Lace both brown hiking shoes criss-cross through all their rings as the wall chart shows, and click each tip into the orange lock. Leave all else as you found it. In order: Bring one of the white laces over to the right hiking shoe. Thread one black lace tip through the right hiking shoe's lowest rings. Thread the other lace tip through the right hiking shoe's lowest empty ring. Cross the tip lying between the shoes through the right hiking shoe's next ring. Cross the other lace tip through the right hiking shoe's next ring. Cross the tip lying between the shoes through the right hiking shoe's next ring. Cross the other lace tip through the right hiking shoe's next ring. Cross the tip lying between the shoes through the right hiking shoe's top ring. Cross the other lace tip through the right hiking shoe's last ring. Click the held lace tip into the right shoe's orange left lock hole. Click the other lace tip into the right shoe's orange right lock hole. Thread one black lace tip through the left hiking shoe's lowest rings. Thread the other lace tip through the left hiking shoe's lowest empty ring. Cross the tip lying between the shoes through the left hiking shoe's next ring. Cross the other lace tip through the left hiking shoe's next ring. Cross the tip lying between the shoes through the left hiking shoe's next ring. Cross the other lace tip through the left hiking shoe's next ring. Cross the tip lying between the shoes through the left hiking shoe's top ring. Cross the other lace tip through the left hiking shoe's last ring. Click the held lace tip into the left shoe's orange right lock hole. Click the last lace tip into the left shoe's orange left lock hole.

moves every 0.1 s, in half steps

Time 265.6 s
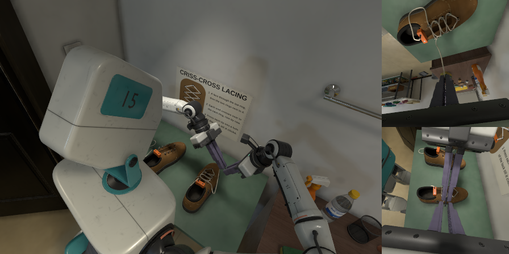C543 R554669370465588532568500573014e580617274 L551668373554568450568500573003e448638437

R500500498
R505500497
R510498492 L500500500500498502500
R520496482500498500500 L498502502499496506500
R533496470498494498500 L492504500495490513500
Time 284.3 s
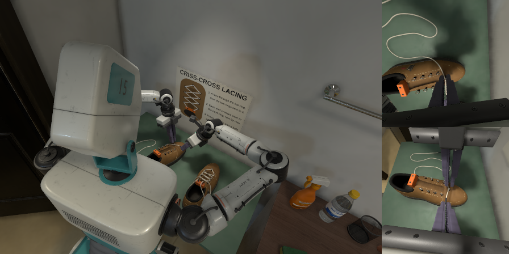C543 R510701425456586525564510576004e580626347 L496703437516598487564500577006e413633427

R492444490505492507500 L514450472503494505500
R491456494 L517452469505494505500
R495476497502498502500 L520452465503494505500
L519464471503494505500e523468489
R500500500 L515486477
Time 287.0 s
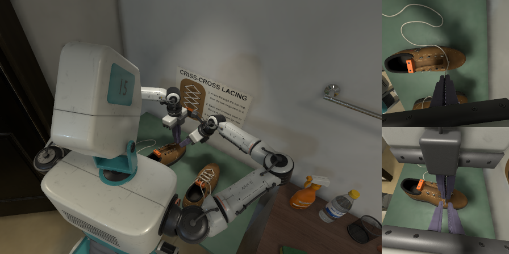C543 R509692423452584525560511579014e582625343 L502692427512599491559500581003e419624424

R511502486499500504500 L467518519508500510500
R511508486496500509500 L460526522515500518500
R505516489493500513500 L459532520520500529500
R498520491490502518500 L468532514523500534500
R496522491489502520500 L482526508524500532500
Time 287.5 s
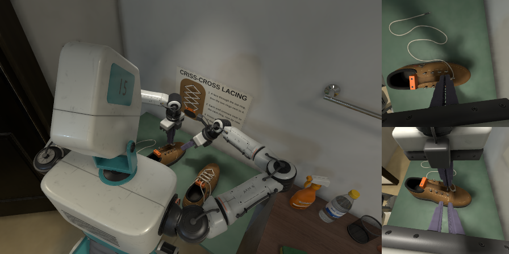C543 R510695420444580521559521578014e584630340 L492700433492599506559500581003e424623423

R496524491489502520500 L493516503519500525500
R495522493489500520500 L498506502510500512500
R497518493490500518500 L500502500503500505500
R497514495493500513500 L500500500
R498506498497500505500
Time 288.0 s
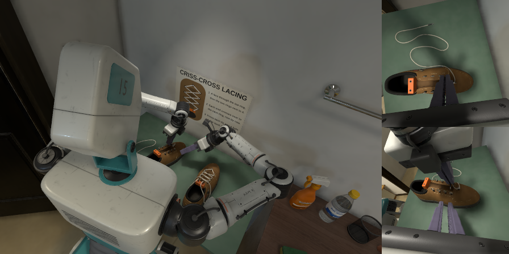C543 R510700418431571515555537575014e586639340 L491702433479597515559500581003e431622420

hold
hold
R500502500
hold
hold
L502506500
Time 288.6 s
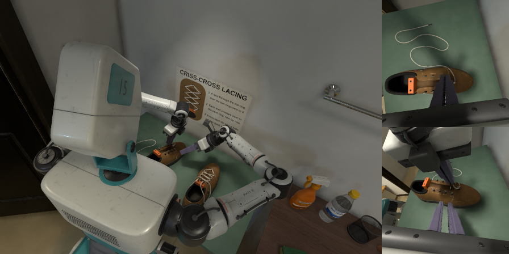C543 R510701417431571514554538575014e586639340 L491702433480597515559500581003e431622420

L502512498502500502500
R498502502 L505516497
R495506503 L507518495500500500500
R492512510 L510516494493500492500
R486518515 L510510492489500485500
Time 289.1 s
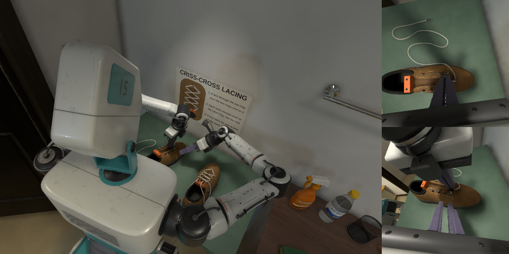C543 R508703419431571514554538575014e585639342 L493706432482598513559500581003e433625421

R484520517 L510506492486500481500
R486518515 L512506492486500479500
R486518515 L512508492486500481500
R484516515500502502500 L510506492487500483500
R485512513 L505502495492500488500
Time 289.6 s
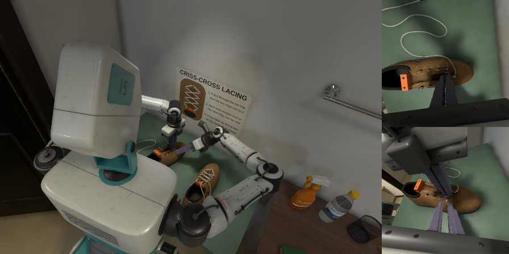C543 R504708423430570514554539574014e582642347 L496708430499600501559500581003e423628424

R485506511 L502500498495500495500
R488504510
R490504508 L500502500500500500500
hold
L500500500
R500500500
R500500500500500500486
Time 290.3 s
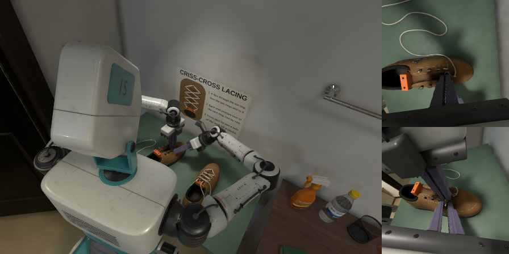C543 R501709425431570514555539574014e580643350 L496708430501600499559500581003e422629425

hold
hold
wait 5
L500500500500500500510
L500500500500500500505
R502500498
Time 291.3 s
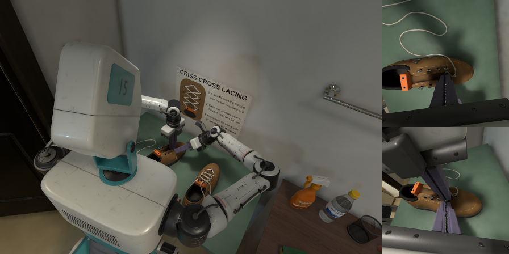C543 R501709425431570514555539574004e580643350 L496708430501600499559500581003e422629425

R505500495
R515500487 L498500500500500500505
R527500479
R537498473 L498498500
R542492468 L498492500
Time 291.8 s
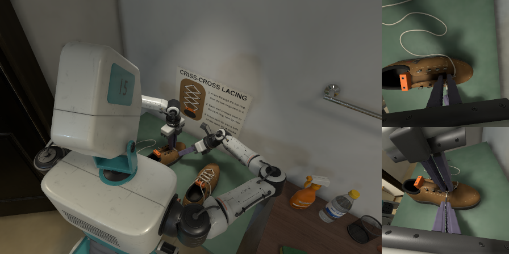C543 R508708420431570515555539574004e583643344 L496707430501600499559500581012e421629425

R539472470 L491482504498500500500
R532444476502498500500 L481468514497502495500e473482502
R522412484504496499500 L465462527492506490500
R508386492510496502500 L448460540487510485500
R496368499514494503500e505452479 L438462548483512482500
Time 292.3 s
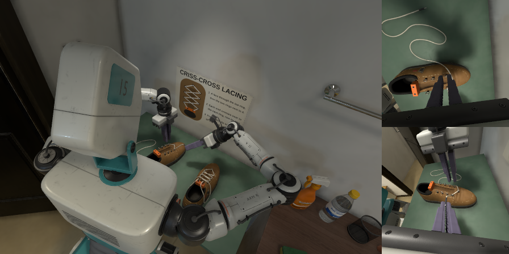C543 R514686415430569518553534577004e588636334 L487698437510599492563500577012e410627426

R489356502518492504500e499448485 L436464547483512482500
R487350503520492504500 L448470540487510485500
R487348503521494505500 L466480525492506490500
R487350505521494505500 L482488515495502495500
R487350505521494505500
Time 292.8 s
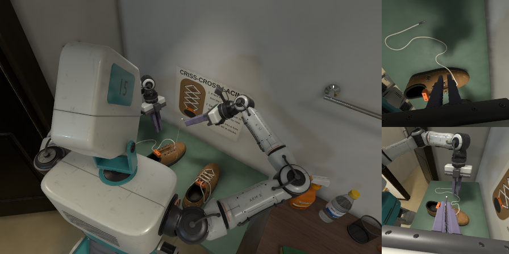C543 R511644416427563526547520586004e587623331 L476692445520596482568500573012e395629426

R487352505520494504500
R487352505521494505500
R485352505521494505500
R487356503520494502500
R487370503518496502500
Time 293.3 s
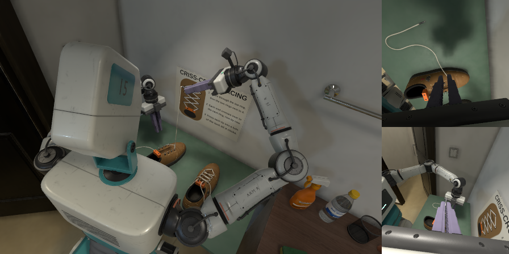C543 R507604417423555533542504591004e580610335 L477692445519596482568500573012e395629426

R489392504512498503500
R493420503508500502500
R495454503
R498478502
hold
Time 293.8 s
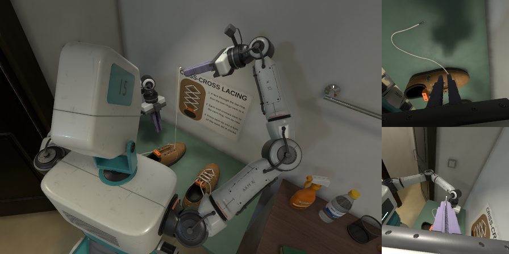C543 R506589418423553535541500591004e573601339 L477692445519596482568500573012e395629426

hold
hold
R500500500
hold
hold
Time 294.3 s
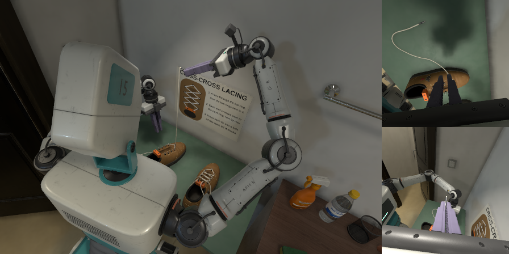C543 R506588418423553535541500591004e573601339 L477692445519596482568500573012e395629426

hold
hold
hold
hold
hold
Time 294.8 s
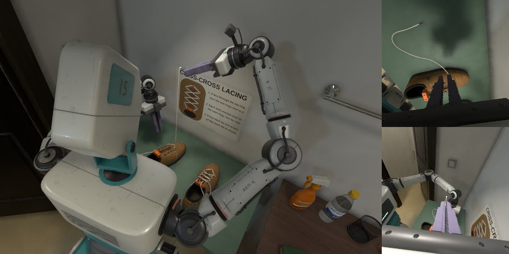C543 R506588418423553535541500591004e573601339 L477692445519596482568500573012e395629426

hold
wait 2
R506506483500500500508 L491508504499488504514
R515514460e529510461 L479518512498470508500
R526524430 L462530522497446516500
R532536409500498498500 L446540531496424520500
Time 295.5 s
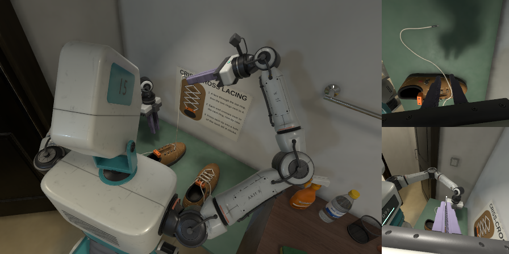C543 R509593406423553536542499591004e579604330 L470697448516598485542507590026e393629426

R534560421503492488500 L437546535495410521500
R525584450504486474500 L432550538497404522500
R514612493507480460500 L429552542500404520500e473500494
R507630524509474451500 L426550541500404516500e469496491
R504638538508468446500 L426548539503404515500e469500491
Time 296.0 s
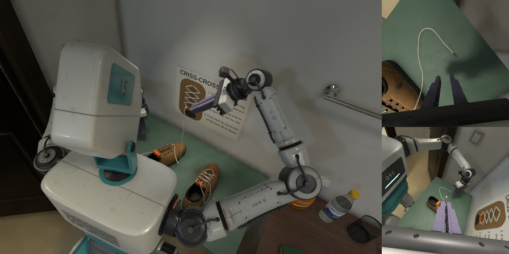C543 R514621401438574527521482596004e585611324 L451711459507600494453508588026e384630424

R503638542508466446500 L429550536505406515500
R498636536505464450500 L438550529506422511500
R486632528504464454500e471496559 L452546522505442507500
R459622508503466460500 L473538512503466505500
R436610486501468466500 L489526504
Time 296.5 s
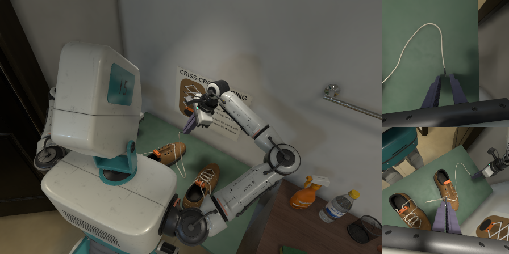C543 R508657407468594514479479595004e578611341 L438723465500600499413501549026e380633423

R421602470501470469500 L500512500502498500500
R417598459497470475500 L500504500
R444598449497470477500
R483596447496470479500 L500500500
R529592463496472483500
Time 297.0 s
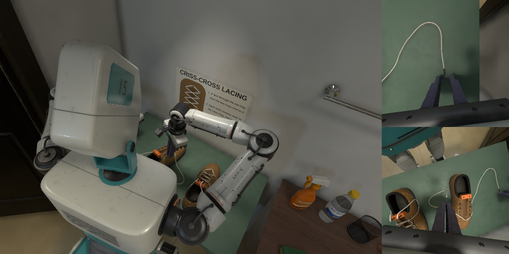C543 R495685395489599505448490585004e568612355 L438724465500600500413500549026e380634423

R562590489495472487500
R569582519496474491500
R562576544498476491500
R555572557500478492500e499534516
R552572561501478494500
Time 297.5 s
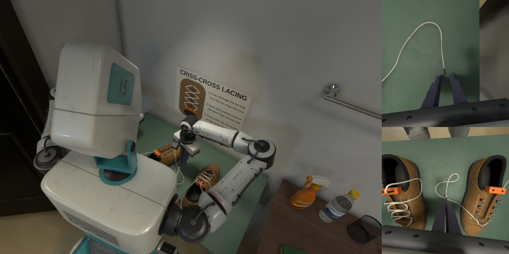C543 R512707404497600500429498570004e571623357 L438724465500600500413500549026e380634423

R552570563501480494500
R550568562501484496500
R545560557501490496500
R540552552
R533538546502498498500
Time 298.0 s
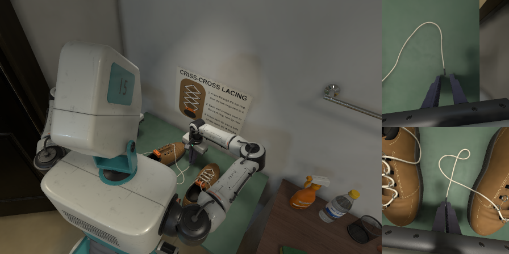C543 R524723418500600499422500562004e569635362 L438724465500600500413500549026e380634423

R530526539
R527516537
R523510534
R517504524500500500508
R511502515500500500521
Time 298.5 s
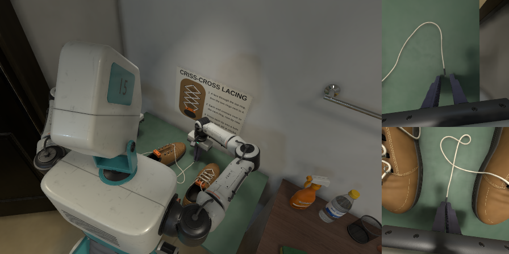C543 R531727428500600499421500562004e566639365 L438724465500600500413500549026e380634423

hold
hold
hold
hold
hold
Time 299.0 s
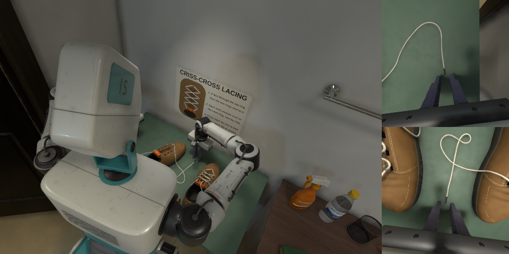C543 R532727428500600500421500562026e566639365 L438724465500600500413500549026e380634423

hold
hold
hold
hold
hold
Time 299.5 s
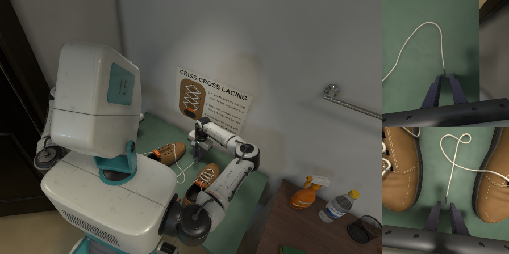C543 R532727428500600500421500562026e566639365 L438724465500600500413500549026e380634423

hold
L500508500500502500500
L498516500500504500500
L498520500500504500500
L500516500500504500500
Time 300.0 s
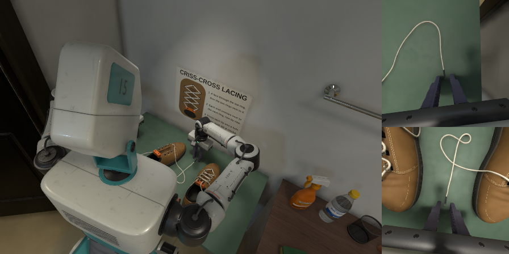C543 R532727428500600500421500562026e566639365 L438727465500600500414500551026e380635423

L500510498
hold
hold
L500502500500500500474
hold
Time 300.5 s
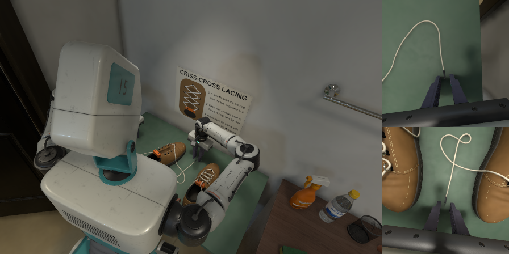C543 R532727428500600500421500562026e566639365 L438728465500600500415500552026e380636424

hold
hold
hold
hold
hold
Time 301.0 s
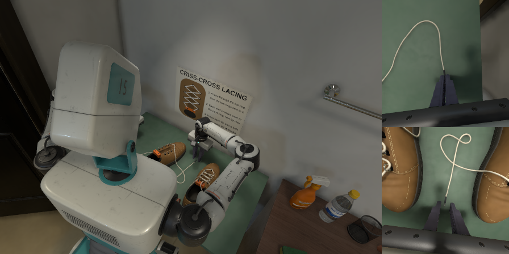C543 R532727428500600500421500562026e566639365 L438728465500600500415500552003e380636424

hold
hold
hold
hold
hold
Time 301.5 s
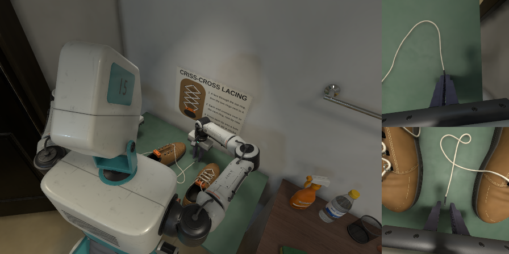C543 R532727428500600500421500562026e566639365 L438728465500600500415500552003e380636424

hold
hold
R500480502 L502484498498500498500
R498454502 L507460497497500495500
R489420504 L524426495492500488500
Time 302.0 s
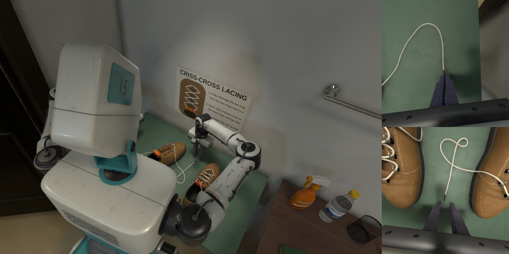C543 R531722429500600500421500562026e566637364 L439724465502600499415502552003e379634423

R480392506502500500500 L543402489488500481500
R467374509505498507500 L565394484482500471500
R461370512507496516500e499446487 L582396479479498467500
R456376515515494526500e514456474 L595406478477498464500
R448386515521492535500 L604420476479500465500
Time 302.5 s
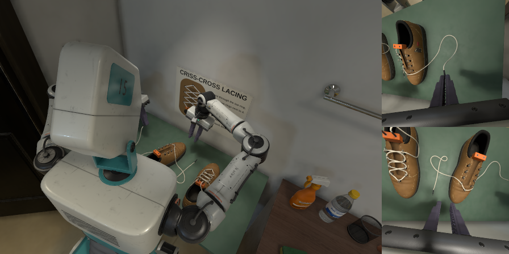C543 R521686432485598510421482558026e567623361 L460694459531593481420537548003e381630423

R428416521526492540500 L615438472479500463500e538506512
R405450530527492543500 L621454471479498465500e543512511
R388480537528492541500 L604470476482498469500
R383498540526492539497 L578480482487500477500
R400510535520494529500 L543488489493500486500
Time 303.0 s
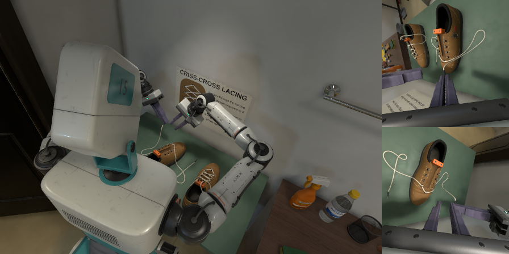C543 R493677441450581529431442543026e571628359 L487684453554577467434564540003e392633426

R428520531514496519500 L515496497
R452528524508498510500 L502500498
R471532518
R485526513
R492516508500500500478
